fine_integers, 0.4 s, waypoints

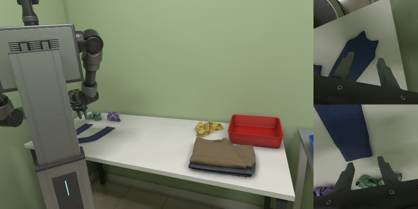R 567 -178 70, 14 -15 -98, 73 68 0, 50. L 469 114 67, 0 0 -100, 99 14 0, 50. Base. Camera -1159 -72 636, 88 -38 -30, -42 -91 -8
56703,-17750,6990,11779,27023,-1262,4986,46850,11354,6704,-20627,-23658,-41,4978,0,0,0

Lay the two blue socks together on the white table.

56804,-18150,1551,11762,27137,-1775,4986,47954,11680,1293,-20483,-23466,422,4978,10,0,3
